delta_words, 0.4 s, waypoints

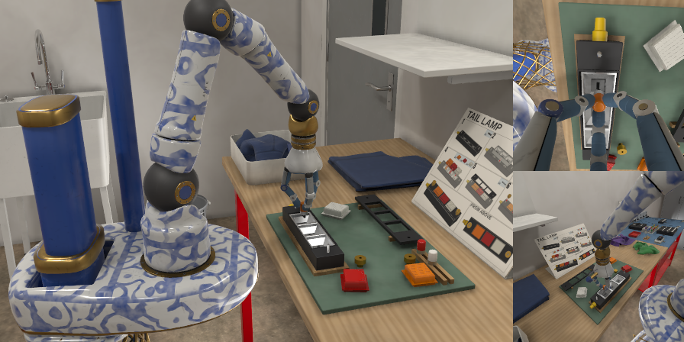R 99 583 1273, 0 100 0, 97 0 -25, 12, tips 0 -14 146, 13 7 146, -12 7 146. Base. Camera 676, -1 36 93, 100 3 0

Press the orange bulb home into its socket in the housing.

R left 1 down 6 away 2 tipaway 0 close 12t500513493i482489488m518489488 B500500500
